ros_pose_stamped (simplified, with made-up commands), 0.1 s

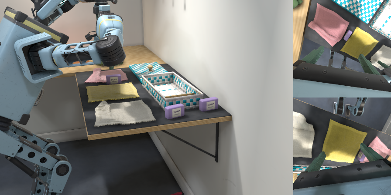R 373 -193 179, -6 21 -98, -25 94 22, 110. L 475 33 307, 0 0 -100, 0 -100 0, 110. Base. Camera -241 -1791 590, 44 83 -33, 88 -48 -4
right_pose: {position: {x: 0.3733, y: -0.1931, z: 0.1789}, orientation: {x: 0.127, y: -0.986, z: -0.107, w: 0.017}}
right_gripper: {position: 0.1100}
left_pose: {position: {x: 0.4753, y: 0.0329, z: 0.3070}, orientation: {x: 1.000, y: 0.000, z: 0.000, w: 0.000}}
left_gripper: {position: 0.1100}
base: {forward: 0.0000, left: 0.0000, turn_left: 0.000}

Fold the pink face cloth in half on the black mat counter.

right_pose: {position: {x: 0.3720, y: -0.1847, z: 0.1761}, orientation: {x: 0.145, y: -0.987, z: -0.071, w: 0.010}}
left_pose: {position: {x: 0.4754, y: 0.0330, z: 0.3063}, orientation: {x: 1.000, y: 0.000, z: 0.000, w: 0.000}}
